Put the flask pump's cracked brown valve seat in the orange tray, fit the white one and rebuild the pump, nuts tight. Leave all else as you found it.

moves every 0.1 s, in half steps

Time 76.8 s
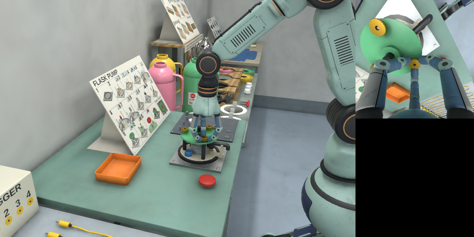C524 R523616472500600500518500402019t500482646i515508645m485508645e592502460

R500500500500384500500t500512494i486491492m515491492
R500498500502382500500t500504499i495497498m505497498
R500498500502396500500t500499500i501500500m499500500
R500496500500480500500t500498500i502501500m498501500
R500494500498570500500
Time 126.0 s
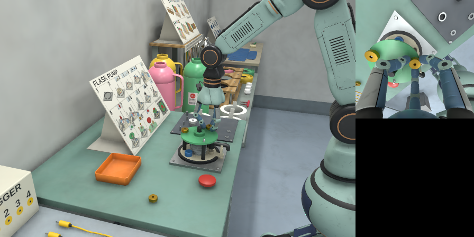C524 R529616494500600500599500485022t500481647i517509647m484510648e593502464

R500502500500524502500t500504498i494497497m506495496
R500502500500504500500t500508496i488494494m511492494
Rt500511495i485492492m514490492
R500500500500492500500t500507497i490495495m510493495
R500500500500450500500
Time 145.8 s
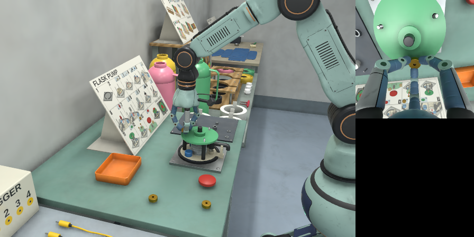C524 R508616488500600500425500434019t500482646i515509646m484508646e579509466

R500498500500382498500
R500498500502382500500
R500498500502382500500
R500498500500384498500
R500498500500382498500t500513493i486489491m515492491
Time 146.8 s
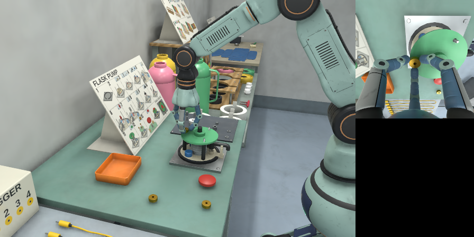C524 R508616488500600500569500428024t500480646i518510646m482510646e579509466

R500492500498618500500
R500496500498616500500t500499500
R500498500500618500500i501501500m499501500
R500500500500620500500t500498500m499501501
R500500500498620500500m499501501
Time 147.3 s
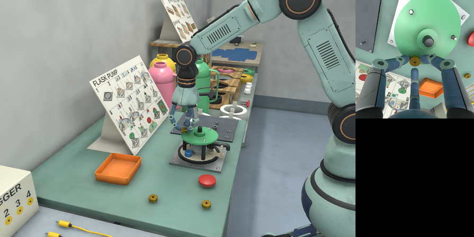C524 R508614488500600500456500410028t500478646i519511646m481511646e580509466

R500500500498618500500
R500500500500616500500
R500500500500618502500
R500500500498620502500
R502500500498620500500
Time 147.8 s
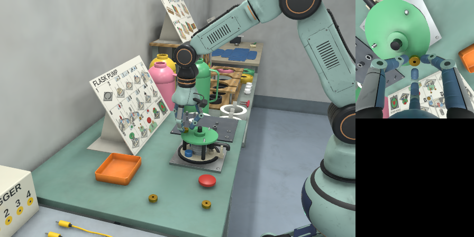C524 R508614488500600500401500489029t500477646i519511646m480511647e580509466

R500500500500616500500
R500500500500618500500
R500500500498616502500
R500500500498620502500
R500500500500620500500
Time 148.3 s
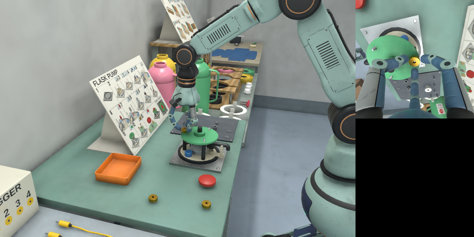C524 R508614488500600500446500584029t500477646i519511646m480511647e580509466

R500500500500616500500
R500500500500618502500
R500502500500618502500
R500504500498618500500
R500506500498618500500
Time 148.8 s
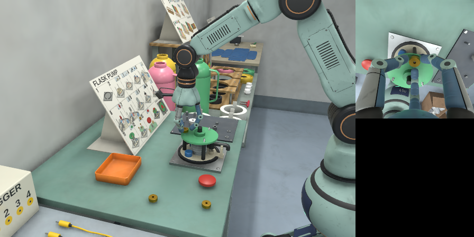C524 R508615488500600500561500579029t500477646i519511646m480511647e579509466

R500506500500616500500t500505500i496498500m504497500
R500506498500618500500t500509500
R500504498500604502500t500504500i496498500m504497500
R500502500500520502500t500499500i500499500m501500500
R500502500500430500500t500506497i491495495m509495495
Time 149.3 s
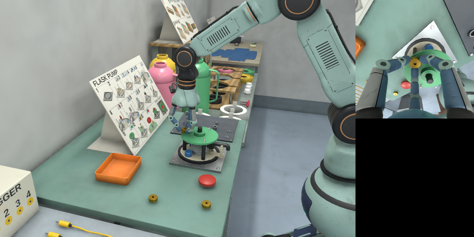C524 R508616488499600500599501511023t500481647i517510647m483510647e579509466

R500502500502390498500t500513493i483490490m517490490
R500500500502380500500t500518491i478487486m522488486
R500498500500380500500i479487487
R500498502500382500500
R500498502502382500500
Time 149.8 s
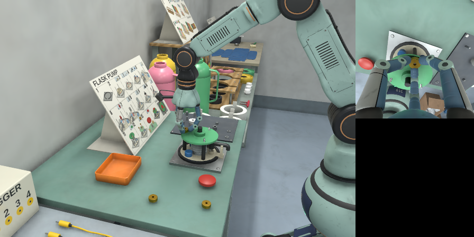C524 R508616488500600500536500593019t500483645i515510645m484508646e579509466

R500498500502384500500i481487488m522489487
R500498500500382498500
R500498500500382498500
R500500500502380500500
R500498500502382500500
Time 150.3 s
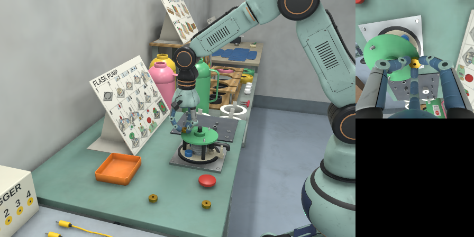C524 R508616488500600500432500574019t500483646i515509645m484508646e579509466

R500498500500384498500
R498500500500382498500
R500498500500382500500
R500498500500382500500
R500500500502384500500
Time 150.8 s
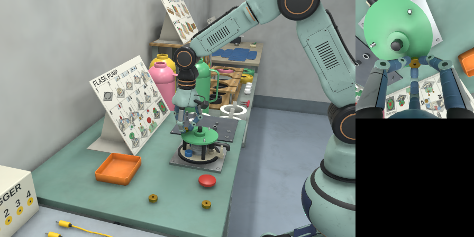C524 R508616488500600500404500472019t500483646i515509645m485508646e579509466

R500500500502382500500
R500498500502382500500
R500498500500382498500
R500498500500380498500
R500500500502382500500i481486487m522490487
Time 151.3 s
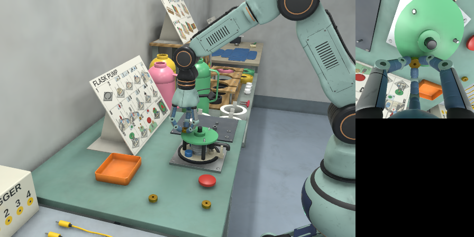C524 R508616488500600500483500401019t500483646i515509645m485508646e579509466

R500498500502384500500
R500498500500382500500t500513494i485489491m517492491
R500500500500382500500t500504498i494497497m506497497
R500498500502390500500t500499500i500501500m499500500
R500498500502430500500t500497500i502502500m497501500
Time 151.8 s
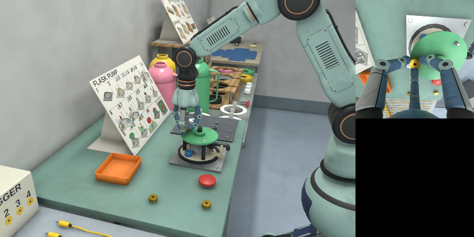C524 R508616488500600500579500439021t500481646i516510646m484509646e579509466

R500500500500476500500
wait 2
Ri501500500m499501500
Rt500499501
Rt500498501i502500501
R500502500m499501501
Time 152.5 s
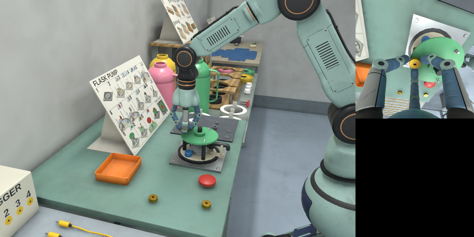C524 R508616488500600500585500448028t500478647i519511646m481510646e579509466

hold
hold
hold
R500496500500550500500
R500494500500598500500
R500494500498616500500
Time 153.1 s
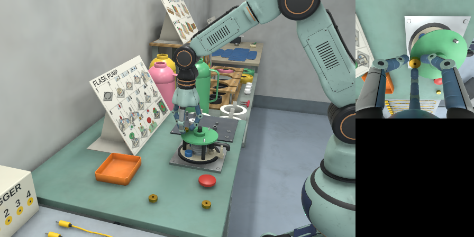C524 R508616488500600500561500421029t500478647i520511647m480511647e579509466

R500494500498618502500
R500496500500620500500
R502498500500618500500
R500498500498620500500
R500500500498616500500
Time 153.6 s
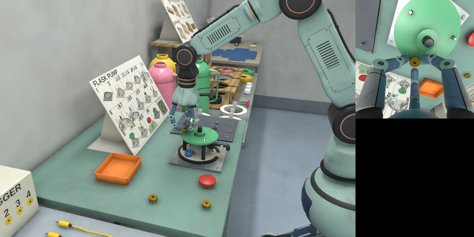C524 R508615488500600500466500406029t500478647i519511647m480511647e580509466

R500500500500618500500
R500500500500618500500
R500500500498616502500
R500500500498618502500
R500500500500620500500
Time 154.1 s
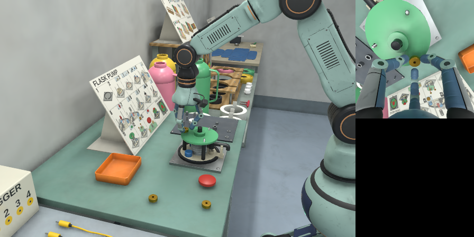C524 R508615488500600500400500499029t500478647i519511647m480511647e580509466

R500500500500620500500
R500500500498618500500
R500500500498616502500
R500500500500618502500
R500500500500620500500
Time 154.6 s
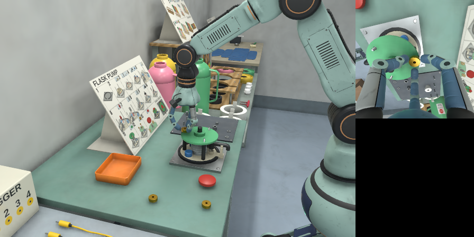C524 R508615488500600500456500590029t500478647i519511647m480511647e580509466

R500500500498616500500
R500500500498618502500
R500502500500618502500
R500504500500618500500
R500506500500618500500
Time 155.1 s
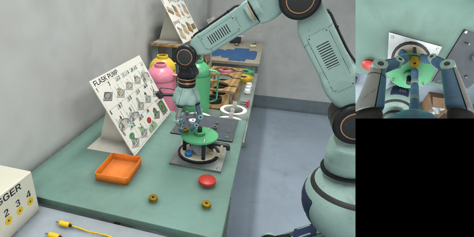C524 R508615488500600500552500585029t500478647i519511647m480511647e580509466

R500506500500618500500t500505500i496498500m505497500
R500506500498618500500
R500504500500602502500t500505500i495498500m505497500
R500502500500518500500t500500499i498499500m501499500
R500502500500432500500t500505498i495497498m506496497
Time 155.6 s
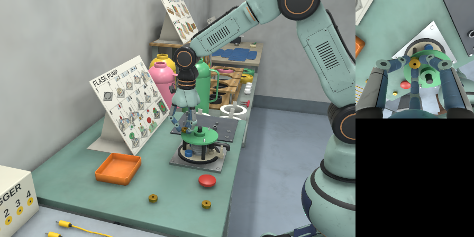C524 R508616488500600500599500512023t500481647i517510647m483510648e579509466

R500502500502390500500t500509496i490494494m511493494
R500500500502380500500t500512495i486491492m516492491
R500500500500382500500i487491493m515493492
R500500500500382498500
R500498500502382498500
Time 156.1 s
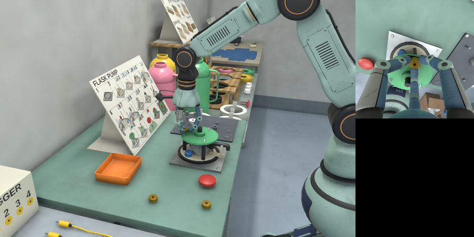C524 R508616488500600500547500588020t500482646i515509646m484508646e579509466

R500498500500382500500
R500500500500384500500
R500500502500382500500
R500500500502380500500
R500500500502382500500
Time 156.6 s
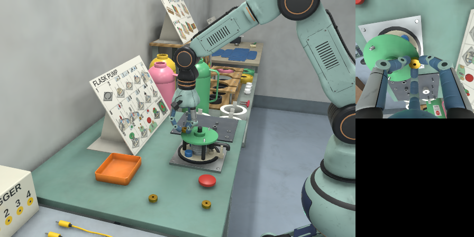C524 R508616488499600500433500574020t500482646i515509646m484508646e579509466

R500498500500382498500
R500500500500384498500
R500500500502382500500
R500498500502380500500i488491493m515494493
R500500500502382498500
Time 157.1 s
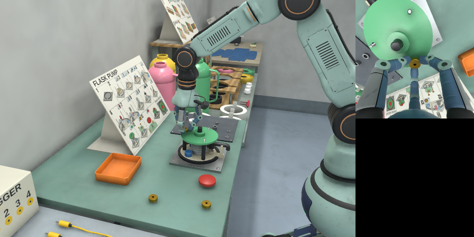C524 R508616488500600500404500472020t500482646i516509646m484509646e579509466

R500500500500384498500
R500498500500382500500
R500500500500380500500
R500500500502380500500
R500498500502382500500
